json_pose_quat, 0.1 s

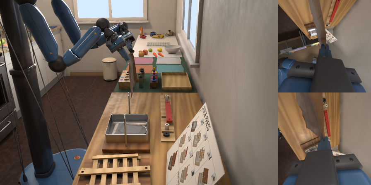R 543 -109 335, 55 0 -84, 84 -1 55, 2. L 546 133 331, 26 -82 -51, 88 -1 47, 2. Base. Camera 652 -1465 709, -3 92 -40, 100 2 -3
{"right": {"position": [0.543, -0.109, 0.335], "rotation": [0.199, 0.680, 0.675, 0.203], "gripper": 0.002}, "left": {"position": [0.546, 0.133, 0.331], "rotation": [0.466, 0.690, 0.528, -0.167], "gripper": 0.002}, "base": [0.000, 0.000, 0.000]}

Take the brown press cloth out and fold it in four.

{"right": {"rotation": [0.200, 0.680, 0.675, 0.203], "gripper": 0.000}, "left": {"rotation": [0.466, 0.690, 0.529, -0.167], "gripper": 0.000}}
